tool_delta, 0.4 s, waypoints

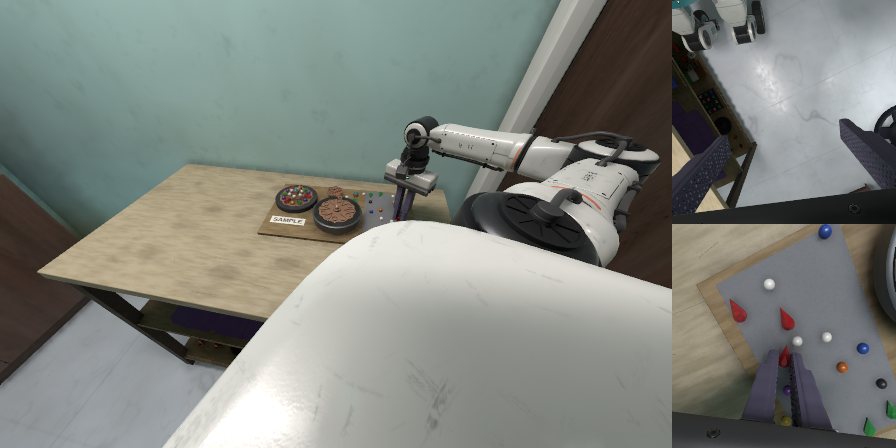R 198 457 524, 0 100 0, -73 0 68, 14. L -453 28 -183, 0 100 0, -49 0 -87, 128. Base. Head -61 43. Camera 483, 0 68 73, 100 0 0

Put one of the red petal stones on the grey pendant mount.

R529529469500500530498 L500500500 B500500500
